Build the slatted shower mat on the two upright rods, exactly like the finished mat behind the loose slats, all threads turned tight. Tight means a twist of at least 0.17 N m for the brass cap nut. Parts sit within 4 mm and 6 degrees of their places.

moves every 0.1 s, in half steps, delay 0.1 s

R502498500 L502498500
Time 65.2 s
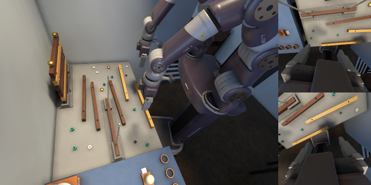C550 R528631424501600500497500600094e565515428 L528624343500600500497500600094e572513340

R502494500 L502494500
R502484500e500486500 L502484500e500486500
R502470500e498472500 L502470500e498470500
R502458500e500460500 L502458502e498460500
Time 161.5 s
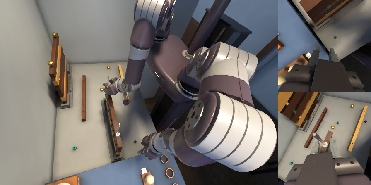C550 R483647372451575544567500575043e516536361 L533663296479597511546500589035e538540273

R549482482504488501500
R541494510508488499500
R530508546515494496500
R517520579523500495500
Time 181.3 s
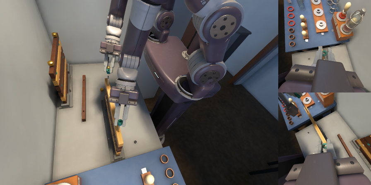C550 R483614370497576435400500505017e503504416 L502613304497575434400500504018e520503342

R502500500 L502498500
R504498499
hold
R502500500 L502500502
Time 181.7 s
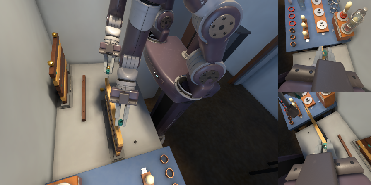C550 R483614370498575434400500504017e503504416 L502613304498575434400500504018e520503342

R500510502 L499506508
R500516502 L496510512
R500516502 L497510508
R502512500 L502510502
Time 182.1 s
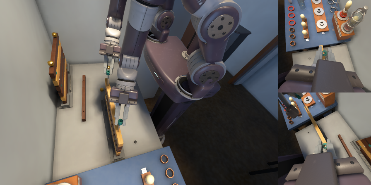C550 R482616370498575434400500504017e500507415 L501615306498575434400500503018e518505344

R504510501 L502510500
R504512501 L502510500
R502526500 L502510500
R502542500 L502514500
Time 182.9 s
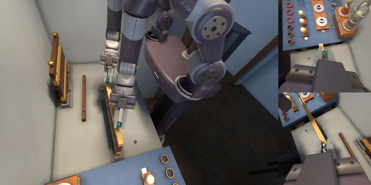C550 R482632370498575434400501503017e492520412 L501623305498575434400500503018e512512344

L504554503
L504526501502502502516
R504498501 L504508501
hold
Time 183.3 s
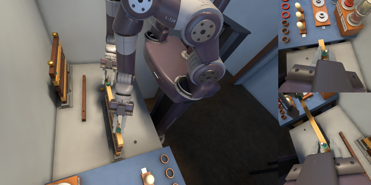C550 R482636370498575434400500503034e490524411 L501636306498575434400500504034e505524344

hold
hold
hold
hold
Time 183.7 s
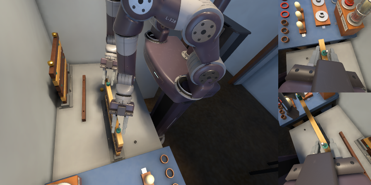C550 R482636370498575434400500503034e490524411 L501636306497576435400500504034e505524344

R502494512 L502494512
R502488529502502500510 L502488529
R499480550502506500500 L502480543500502500500
R495478564506508501500 L504470547500506500500
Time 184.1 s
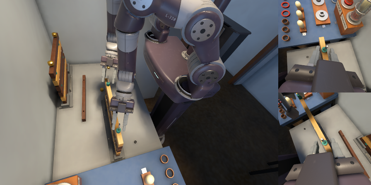C550 R482633376496576435400500505044e491521417 L501633311497576435400500505034e507521350

R482484560515510506500 L501448536499512506500
R467492548525510511500 L498430516501520510500
R461500531530506514500 L501426492499526508500
R461506517534500515500 L508432469495530505500
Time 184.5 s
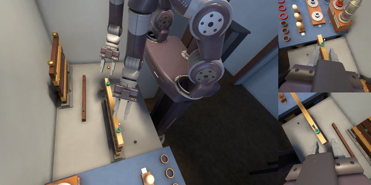C550 R477631387488583445401493511044e494516421 L501621317485575436401495516034e515512353

R460508511535498513500 L518450446492534499500
R460508511535498511500 L526468431489532492500
R460512509537498509500 L535490422489530488500
R459516506537498507500 L542512417490530485500
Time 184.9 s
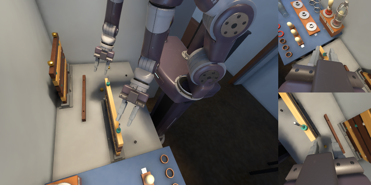C550 R468634389481593468402482506044e497514416 L505612304471572436408499540034e525502343

R457520506536500503500 L546530417494530483500
R455526504536500501500 L545544423498532486500
R455538502535498497500 L541558439503532490500e537552376
R456550500534496490500 L536568458507532495500
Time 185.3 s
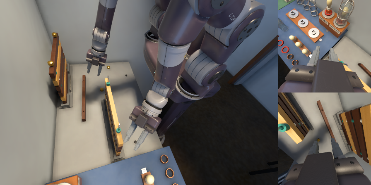C550 R457640391481598497402481499044e488519404 L516622285464574443423511563034e530511314

R456566498526490485500 L530574484510532503500
R456580496517484480500 L524574501513530508500
R456582496503478480500 L528566504511516510500
R458578496492476483500 L533554498509502509500
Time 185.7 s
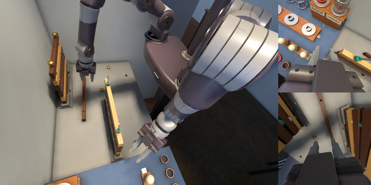C550 R448655390494599509401495488044e476530397 L520636282452576457437504577034e538524296

R462570499489480490500 L527534492505496505500
R468562500488486496500 L520516487500494502500
R477548503 L511504491
R487530504496498501500 L504498499500498500500
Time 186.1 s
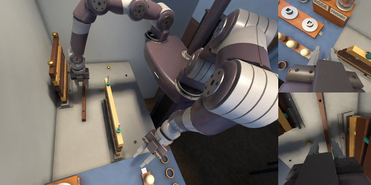C550 R441669389501600501403501475044e467548400 L526643279450575457435500576034e547534286

R495512503
R498502500
R502500500500500502500
hold
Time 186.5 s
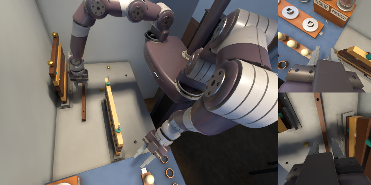C550 R439672389500600500403500475044e466552401 L526643279450575457435500576034e548534286

hold
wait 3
R501498504 L501498504
hold
hold
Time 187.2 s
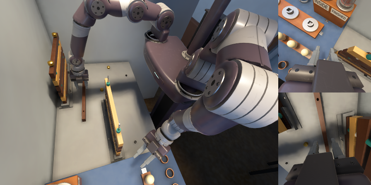C550 R439672389500600500403500475044e466552401 L526643279450575457435500576034e547534286

hold
R502522500
R502548500500502500500
R502566502
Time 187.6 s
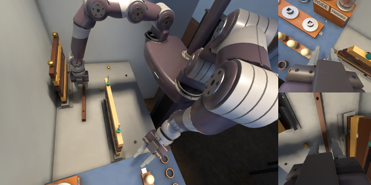C550 R439676389500600500403500475044e466554401 L526643280450575457435500576034e547534286

R500574502
R502572502
R502560502
R502540502
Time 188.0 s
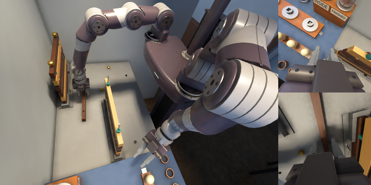C550 R439692389501600500403501476044e466570401 L525643280450576457435500576034e547534286

R502522502
R502508500
hold
hold
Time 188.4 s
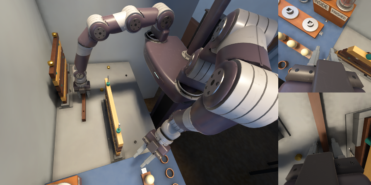C550 R439696389500600500403500476044e467576401 L526643280450575457435500576034e547534286

R500498502500500500460
R500498502500500500460
R502498502500500500463
hold
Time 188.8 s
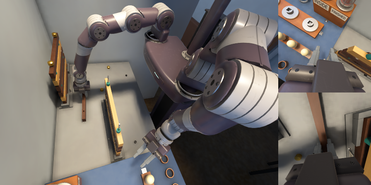C550 R439696389500600500403500476019e467576401 L526643280450575457435500576034e547534286

hold
hold
R500484502
R500466500
R502446500
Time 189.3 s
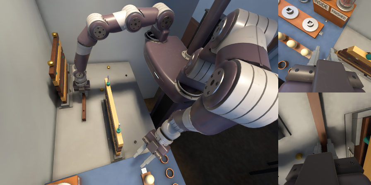C550 R439694389500600500403500476020e467575401 L525643280450576457435500576034e547534286

R505430497
R512418484
R521412467
R526410455500502500500
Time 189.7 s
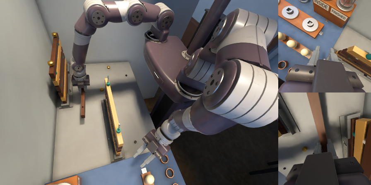C550 R441679387500600500403500476020e466560399 L525643280450575457435500576034e547534286

R531410448
R534412444498504498500
R532412444498504498500
R534412444
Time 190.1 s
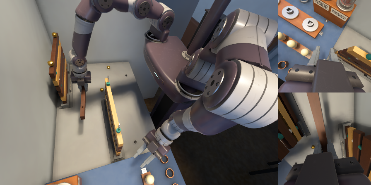C550 R448659375500600500402500479020e473542392 L526643279450575457435500576034e547534286

R536414444500502498500
R540416445
R546418444500498500500
R554422445498496500500
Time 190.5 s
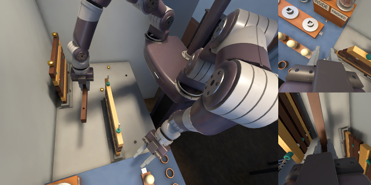C550 R457639361499600501402499479020e486523386 L526643280450576457435500576034e547534286

R562426448498494498500
R569432451500492498500
R573436453500492500500
R579440454498492500500
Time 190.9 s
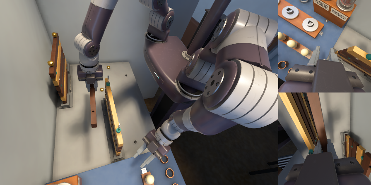C550 R470626351499600500403499475020e496515383 L526643280450576457435500576034e547534286

R581444457498492498500
R576452462500492498500
R567464469
R547478478
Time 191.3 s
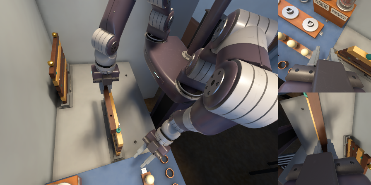C550 R486615342499600500405499469020e509506382 L526643280450575457435500576034e547534286

R530490486
hold
R504496501
hold
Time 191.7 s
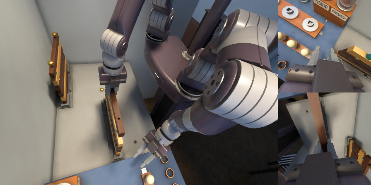C550 R492613339500600500405500469020e514505381 L526643280450576457435500576034e547534286

hold
R509502505
R515508508
R511508508
R503508505
